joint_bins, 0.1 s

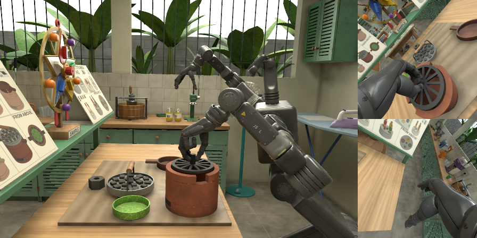R joints 136 41 -83 87 -90 97 -133, 517 -200 354, 0 0 -100, 100 0 0, 96, tips 15 -12 123, 21 106 124, 4 106 125, -13 107 122, -28 104 102. L joints 134 114 -82 118 93 -93 5, 293 516 176, 4 0 -100, -100 -2 -4, 10, tips 16 -33 124, 24 -58 125, 6 -57 125, -10 -43 56, -22 -42 51. Torso joints 193. Base. Camera 104 1332 442, 28 -95 -17, -96 -29 3

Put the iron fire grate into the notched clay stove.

129 128 128 127 128 129 128 255 128 128 128 128 128 128 128 128 128 128 128 128 128 128 128 127 131 125 130 127 132 127 0 128 128 128 128 128 128 128 128 128 128 128 128 128 128 128 127 128 128 128
